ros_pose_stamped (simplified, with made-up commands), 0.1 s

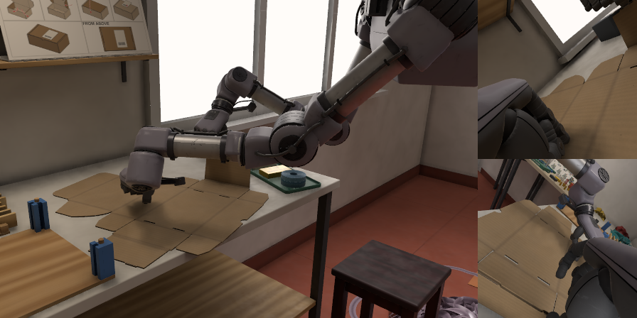R 481 -187 80, 4 10 -99, 38 92 11, 27, tips 16 19 107, 24 77 110, 5 44 74, -11 40 66, -27 37 59. L 633 -5 13, 16 -36 -92, -38 84 -39, 0, tips 21 -44 80, 20 -48 125, 5 -43 75, -11 -40 66, -27 -38 59. Base. Camera 303 1026 472, 8 -95 -31, -100 -9 3
right_pose: {position: {x: 0.4815, y: -0.1867, z: 0.0796}, orientation: {x: 0.197, y: 0.979, z: 0.051, w: 0.013}}
right_gripper: {position: 0.0268}
right_thumb: {thumb_x: 0.0158, thumb_y: 0.0186, thumb_z: 0.1069}
right_index: {index_x: 0.0237, index_y: 0.0772, index_z: 0.1096}
right_middle: {middle_x: 0.0050, middle_y: 0.0435, middle_z: 0.0744}
right_ring: {ring_x: -0.0113, ring_y: 0.0402, ring_z: 0.0659}
right_little: {little_x: -0.0270, little_y: 0.0374, little_z: 0.0594}
left_pose: {position: {x: 0.6327, y: -0.0048, z: 0.0131}, orientation: {x: -0.206, y: 0.958, z: -0.196, w: 0.044}}
left_gripper: {position: 0.0000}
left_thumb: {thumb_x: 0.0212, thumb_y: -0.0440, thumb_z: 0.0804}
left_index: {index_x: 0.0205, index_y: -0.0478, index_z: 0.1246}
left_middle: {middle_x: 0.0050, middle_y: -0.0435, middle_z: 0.0747}
left_ring: {ring_x: -0.0113, ring_y: -0.0400, ring_z: 0.0662}
left_little: {little_x: -0.0270, little_y: -0.0376, little_z: 0.0593}
base: {forward: 0.0000, left: 0.0000, turn_left: 0.000}

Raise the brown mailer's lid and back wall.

right_pose: {position: {x: 0.4811, y: -0.1791, z: 0.0773}, orientation: {x: 0.197, y: 0.979, z: 0.053, w: 0.012}}
right_thumb: {thumb_x: 0.0153, thumb_y: 0.0188, thumb_z: 0.1073}
right_index: {index_x: 0.0241, index_y: 0.0773, index_z: 0.1096}
right_middle: {middle_x: 0.0050, middle_y: 0.0435, middle_z: 0.0745}
right_ring: {ring_x: -0.0113, ring_y: 0.0402, ring_z: 0.0660}
right_little: {little_x: -0.0270, little_y: 0.0374, little_z: 0.0595}
left_pose: {position: {x: 0.6246, y: -0.0025, z: -0.0049}, orientation: {x: -0.206, y: 0.960, z: -0.185, w: 0.041}}
left_thumb: {thumb_x: 0.0221, thumb_y: -0.0444, thumb_z: 0.0812}
left_index: {index_x: 0.0204, index_y: -0.0452, index_z: 0.1235}
left_middle: {middle_x: 0.0050, middle_y: -0.0435, middle_z: 0.0746}
left_ring: {ring_x: -0.0112, ring_y: -0.0401, ring_z: 0.0663}
left_little: {little_x: -0.0270, little_y: -0.0378, little_z: 0.0596}
base: {forward: 0.0000, left: 0.0001, turn_left: 0.000}
